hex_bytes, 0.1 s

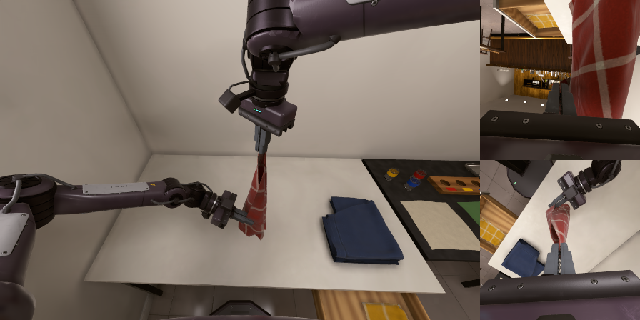R 51 274 308, 0 100 0, -69 0 73, 2. L 35 556 256, 91 32 -27, 29 0 96, 2. Base. Head 0 46. Camera 1646, 0 72 69, 100 0 0

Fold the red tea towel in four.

7FD7FA7FF7F77F78D3F7B80D7EB7BA7E6816800F7E800800800800800
